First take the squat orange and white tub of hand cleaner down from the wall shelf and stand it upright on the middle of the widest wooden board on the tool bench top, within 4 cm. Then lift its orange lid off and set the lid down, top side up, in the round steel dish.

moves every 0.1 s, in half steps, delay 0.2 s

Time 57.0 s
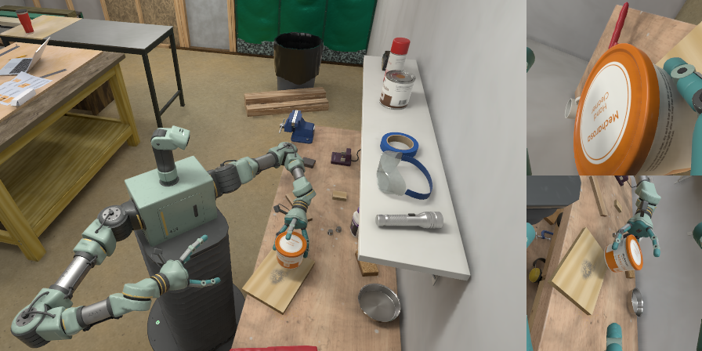C541 R453737419563528573574449456142t500418647i571541647m429541647e350726360 L521763450469528409423548541124t500558653i571459647m441462650e525747572

R586540521500524506500e594428499 L468554490e518498478
R572540515498522506500e586442503 L474546492e524480478
R558536510496520504500 L480538496e528464476
R546532506494518504500 L488532498e528460478
R530522504 L492522500e522470480
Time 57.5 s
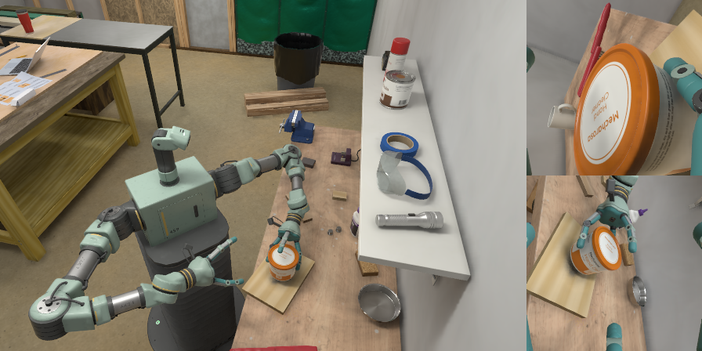C541 R473744424571530563569453445142t500418647i571541647m429541647e368712359 L515776446468527409423548542124t500558652i571459647m441462650e529745568

R516512502 Le516478484
hold
hold
L498498502
hold
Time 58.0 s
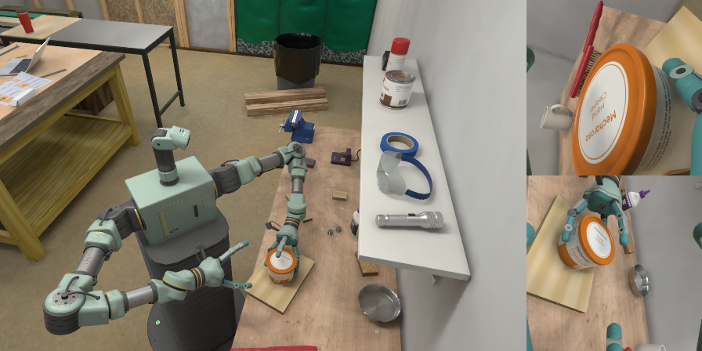C541 R478748424575532558566452441142t500418647i571541647m429541647e373709360 L514779446468528409423548542123t500557653i571459647m443460650e532741566

hold
hold
R494496504
R492494504
hold
hold
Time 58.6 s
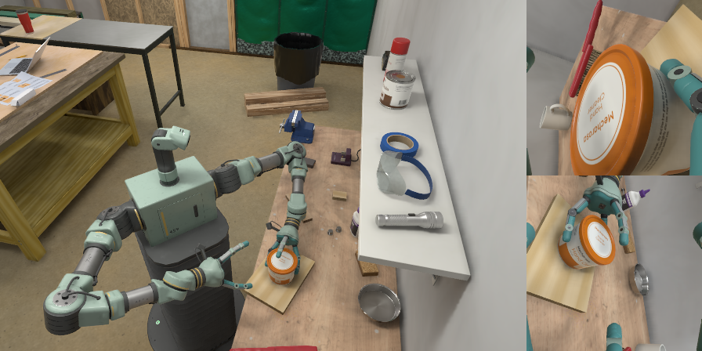C541 R478748424575532558566453441142t500418647i571541647m429541647e373709360 L514780446468528409423548542123t500555653i571459647m443459650e532741566

hold
hold
Lt500501502m499500501
Lt500492503m504502503
Lt500486503m507504504
Lt500489502m508506504
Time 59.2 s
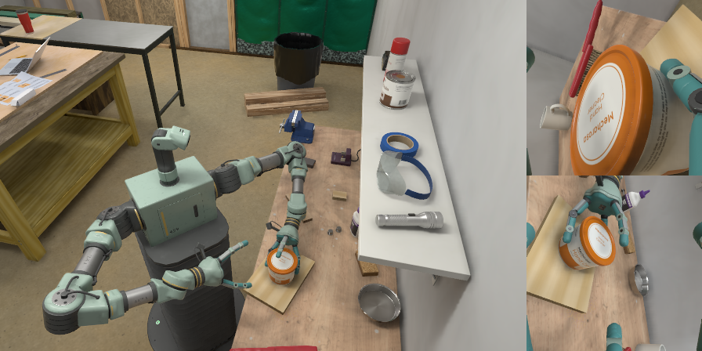C541 R478748424575532558566453441142t500418647i571541647m429541647e373709360 L514780446468528410423548542125t500556655i571459647m440456649e532741566

Lt500496501m506507504
Lt500505500m504509504
hold
hold
Lt500511497m492496496
